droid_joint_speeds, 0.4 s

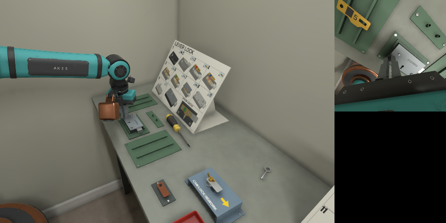R joints 24 11 95 0 73 133, 696 -287 42, 1 0 -100, 39 -92 0, 8. Camera 189 -865 574, 68 47 -57, 56 -83 -2

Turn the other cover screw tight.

[0.00, 0.00, 0.00, 0.00, 0.01, 0.96, 0.79]
